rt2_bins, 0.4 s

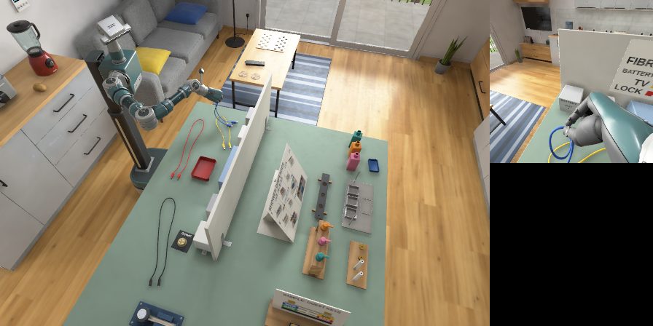R 637 -21 1085, 10 54 -84, 98 -18 1, 0, tips 15 37 125, 16 52 126, 6 45 63, -10 43 56, -22 42 51. Base. Camera 979 -1403 2289, -8 59 -80, 99 12 -1

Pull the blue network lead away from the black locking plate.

0 89 134 90 128 128 128 255 128 128 128 128 128 128 128 128 128 128 128 128 128 128 128 128 128 128
